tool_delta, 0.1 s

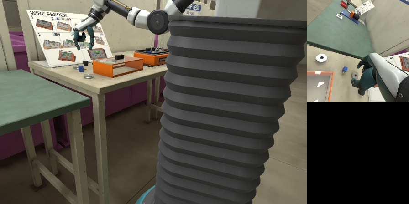R -325 124 945, 0 100 -1, -87 0 -50, 23, tips 15 20 124, 15 73 125, 6 43 74, -10 40 66, -21 39 59. Base. Camera 1089, 2 38 92, 100 -6 0

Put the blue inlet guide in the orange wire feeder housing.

R517518525501499490499t500500500i499500500m500500500r499500500l501500500 B500500500
